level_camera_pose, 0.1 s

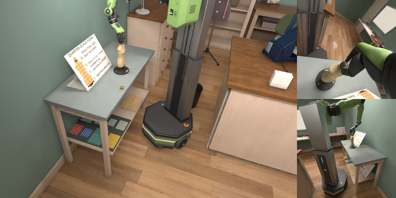R -171 756 1616, 3 100 -2, 71 -4 -71, 16, tips 15 26 124, 15 68 126, 6 45 63, -10 43 56. Base. Camera 1811, 4 64 77, 100 -6 0
R457689654503600498571496429016t500500500i500500500m500500500r500500500 B500500500

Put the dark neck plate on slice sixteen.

R457690654501600499571499429000t501512497i502487497
